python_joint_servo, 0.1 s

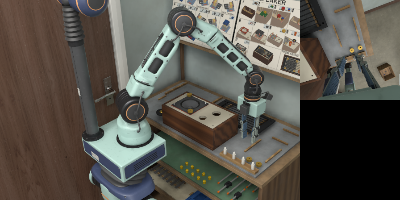R joints 23 30 -14 108 10 44 -39, 418 -262 137, -1 1 -100, -6 -100 -1, 37. Torso joints 380. Base. Camera -675 -999 1090, 54 67 -51, 75 -65 -7
arm.servo_j([0.400, 0.528, -0.243, 1.878, 0.179, 0.765, -0.686])
arm.gripper.move(0.037)
torso.move(0.380)
base.move(0.000, 0.000, 0.000)

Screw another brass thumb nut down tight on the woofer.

arm.servo_j([0.450, 0.621, -0.205, 1.891, 0.198, 0.647, -0.775])
